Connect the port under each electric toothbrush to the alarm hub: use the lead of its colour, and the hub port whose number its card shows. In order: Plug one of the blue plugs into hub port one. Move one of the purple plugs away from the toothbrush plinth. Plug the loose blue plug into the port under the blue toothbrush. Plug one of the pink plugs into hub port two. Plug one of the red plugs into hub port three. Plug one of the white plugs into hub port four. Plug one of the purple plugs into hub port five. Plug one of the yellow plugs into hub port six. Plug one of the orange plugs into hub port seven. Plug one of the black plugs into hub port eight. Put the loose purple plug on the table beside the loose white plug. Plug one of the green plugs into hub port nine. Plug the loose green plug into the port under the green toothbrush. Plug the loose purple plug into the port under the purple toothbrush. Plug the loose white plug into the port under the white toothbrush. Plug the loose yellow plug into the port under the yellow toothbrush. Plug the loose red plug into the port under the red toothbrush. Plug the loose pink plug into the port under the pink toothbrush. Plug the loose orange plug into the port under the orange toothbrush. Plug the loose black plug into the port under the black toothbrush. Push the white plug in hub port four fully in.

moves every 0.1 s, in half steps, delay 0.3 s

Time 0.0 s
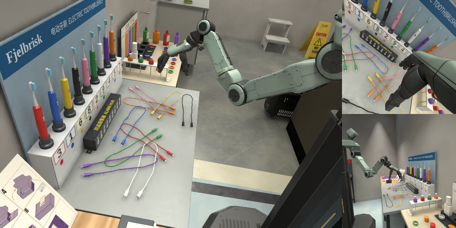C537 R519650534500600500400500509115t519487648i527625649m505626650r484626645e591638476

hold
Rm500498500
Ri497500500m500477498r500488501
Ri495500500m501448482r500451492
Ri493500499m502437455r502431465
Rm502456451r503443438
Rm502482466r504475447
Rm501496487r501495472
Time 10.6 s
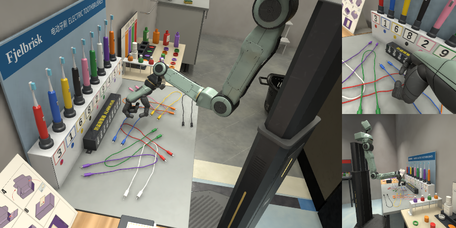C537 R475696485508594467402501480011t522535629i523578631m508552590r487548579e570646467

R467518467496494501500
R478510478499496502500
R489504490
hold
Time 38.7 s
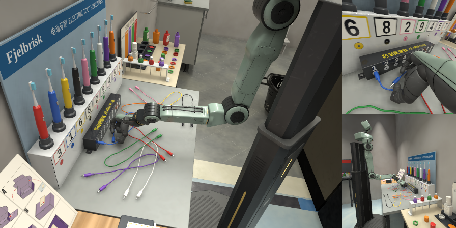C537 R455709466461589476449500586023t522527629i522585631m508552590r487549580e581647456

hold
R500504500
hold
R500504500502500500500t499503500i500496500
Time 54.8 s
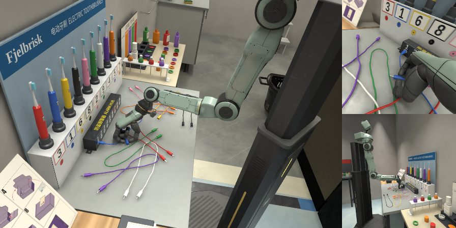C537 R470714464505596471402500481003t523540628i525571631m508552589r487548580e575647461

Rt500506497i501493496m500500497r500501497
Rt501510495i502489494m500500496r500500496
Rt501510495i502489494m500500496
Rm500500496r500500497
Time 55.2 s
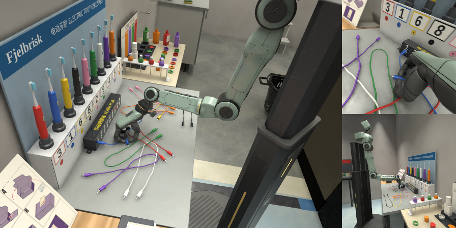C537 R470713464505596471402500481000t522541629i524569631m508552589r487548580e575647461

Rm500500496r500500497
Rm500500496r500500497
Rm500500496r500500497
Rm500500496r500501497
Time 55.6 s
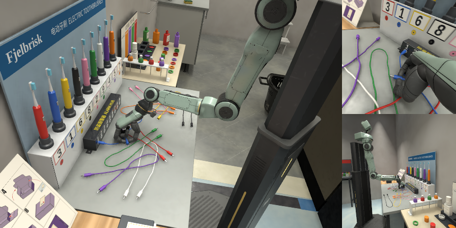C537 R470714464505596471402500481000t522542628i524568630m508552584r487549575e575647461

R500496502
R500486502m500501497r500501497
R496466501500506500500t501508497i502491496r500501497
R491448496500514498500t500505498i501494497m500501498
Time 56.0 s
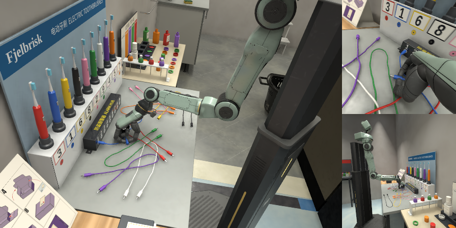C537 R470713464506596471402500481000t522542628i524568630m508553578r487549571e575647461

R487428487501524496500r500502499
R481414480501532494500
R479416474499538494500t501507497i501493496
R479424472499542494500t501508497i502492496
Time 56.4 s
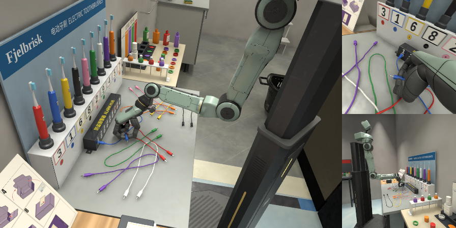C537 R469705463504596471401501489000t522542628i525568631m508554576r487550568e577647460

R476438469498546492500t501510496i502490495
R476456467498548492500
R476468467498548492500
R474480467496550493500
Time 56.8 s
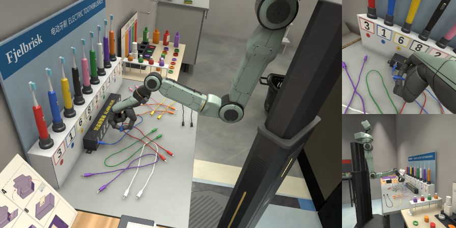C537 R464687457500595470402506520000t522542628i525568631m508554575r487552568e578647458

R471492466496552493500
R473498463496552493500
R472498461494556493500
R470500460492558494500
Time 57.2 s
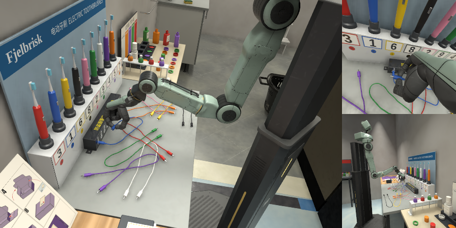C537 R458681450494595469417512555000t522542628i525568631m508554575r487552568e573647457

R469502458492560494500
R469504456492562494500
R467508457491564496500
R469516458491562498500
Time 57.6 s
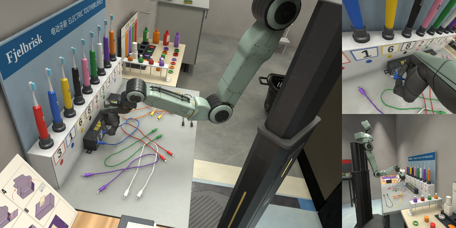C537 R451681441485594470449519584000t522542628i525568631m508554575r487552568e562644452

R472524460491558498500
R475526465491550498500
R479526472492542500500
R487520480494530499500
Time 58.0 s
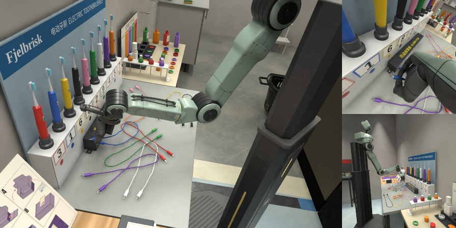C537 R444684432474593474494526596000t522542628i525568631m508554575r487552568e548639444

R493512487498518500500
R497506495500508500500t502508496i502491495
Rt502505497i501494497r500500499
Rt501504498i500495498
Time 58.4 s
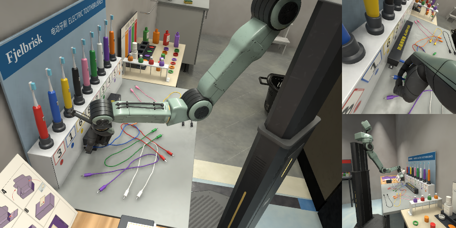C537 R439689426467592478522530593000t522542628i525568631m508554575r487552568e537633439

hold
hold
R488500501500508498500
R473500500499516496500
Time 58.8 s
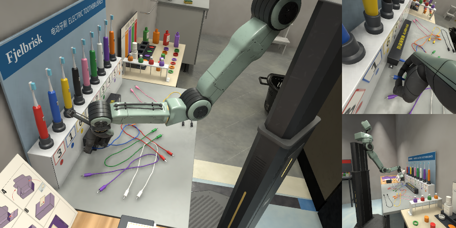C537 R439689426466592479523530592000t522541628i524568631m508554575r487552567e536632438

R467500500499518496500t501506498
R469502501499516496500t501505498
R476500502500510498500t501506498i501494497
R482498502t501507497i501493496
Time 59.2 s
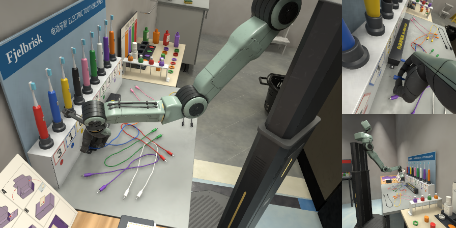C537 R435690426467592481531530590000t522541628i524568631m508554575r487552567e531629437

R484498502t501506498i501494497
R484498502t501505498i501495497
R486500501
R488500501500500502500
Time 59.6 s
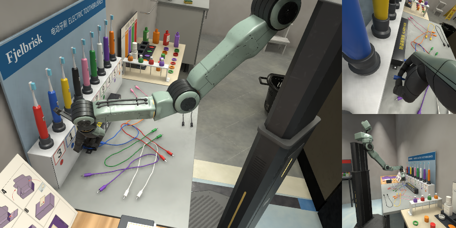C537 R430690427467593483537530588000t522542628i524568631m508554575r487552567e522621435

R494500501503504514500
R496498501504508524500t502506498i501494497
R498500500502506518500t502507497i501493497
Rt502506497i501494497
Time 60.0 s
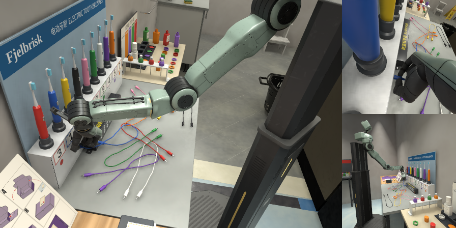C537 R427690427465592483537530588000t521542628i524568631m508554575r487552567e521620434

Rt501507497i501493497
Rt502508497i502492496
R496500501t502511495i502489494m500500501r500500501
R492500500500506502500t504519490i504481489m500500502r500499502
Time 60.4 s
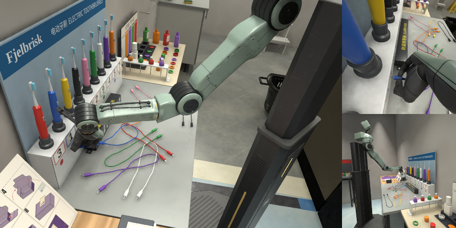C537 R427690427455588486537532587000t521542628i524568631m508554575r487552567e525624435

R486500501501512504500t505527484i505475483
R482500502501516504500t506527483
R482500502500516502500t506528483m500500499r500501499
R481498505500510502500i505475483
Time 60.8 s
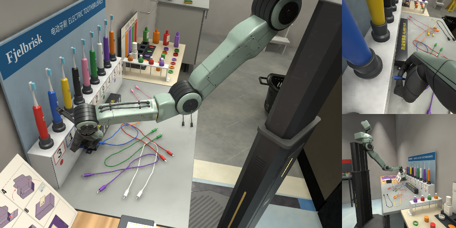C537 R426690427454588488539533586000t520542629i525566630m508554577r487551568e525623434

R479496505
hold
hold
R488498501
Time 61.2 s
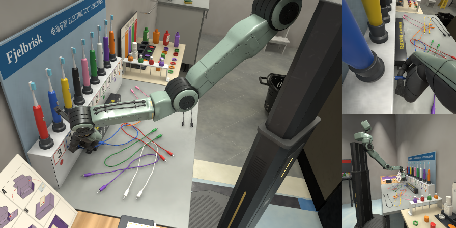C537 R424690428452587493546533583000t517544628i525567630m508554576r487552568e520619432

hold
hold
Rt505514493i502486493
R490498500t501500500i500499500
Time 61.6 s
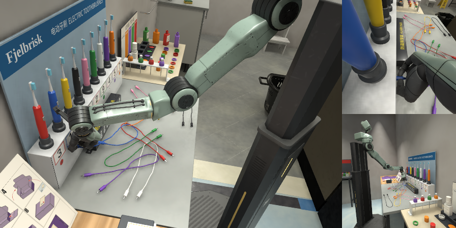C537 R424690428452587493546533583000t517544628i525567630m508554576r487552568e520618432

R492498500500496500500t500499500i499500500
R496498501500492500500t501498500i497501500
R502500500500488500500i499500499
R504500499500488500500t500499500i499501499
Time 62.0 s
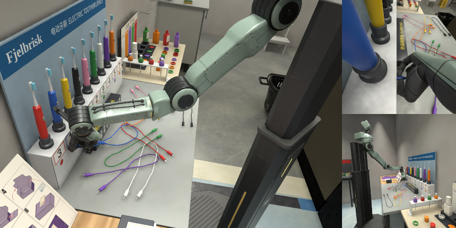C537 R423690428451587492546533583000t516544628i527568631m508554576r487552568e520618432

R504502499500492500500t501495500i499505499m500500501r500500501
Rt503490502i498510500m500499506r500498505
Rt504493500i498510500m500500507r500497508
Rt504497500i499505500m500500507r500497508
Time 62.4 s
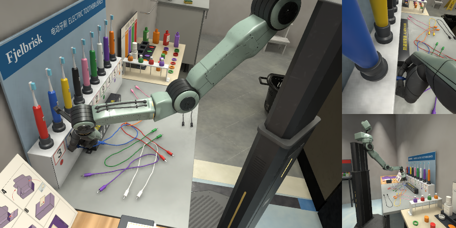C537 R423690428452587489539533586001t517541628i525570630m508554576r487552568e522621434

Ri500501500m500500507r500499506
Rt502501500i500499500m500499506r500500504
R500498502t502501500
R502492501t502501500
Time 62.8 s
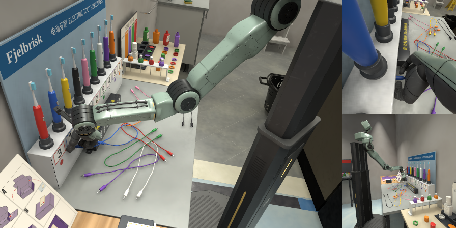C537 R424690427452587488538533586013t520534629i523579630m508553584r487548576e523622434

R506484501t502500500
R522470499t502500500
R540458503t501500500
R553456516500502500500t499500500
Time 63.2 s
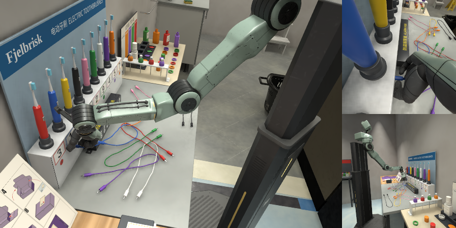C537 R424689428452587488538533586012t522535629i523579630m508552589r487549579e524622434

R558464535502504500500
R553478565505508497500m500500501
R543490593507510496500
R533500609508510498500
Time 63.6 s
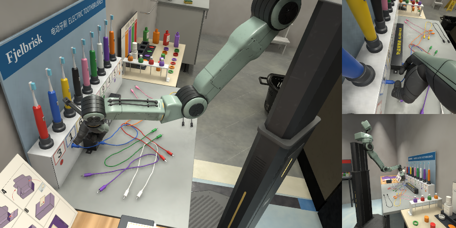C537 R433680430452587489539533586012t523535629i523579630m508552589r487549579e531628436

R529504619508510498500
R527502621509510496500
R527500621509512496500
R527502621510512498500
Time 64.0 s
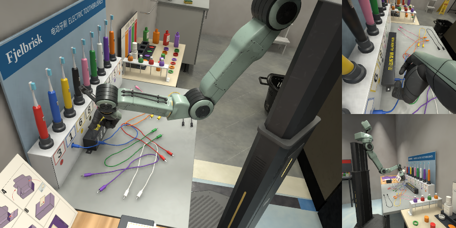C537 R442678451453588496545528585012t522535629i523579630m508552590r487549579e540635444

R527500619510512498500
R529500619510512498500
R527500619510512498500
R527500619509510496500
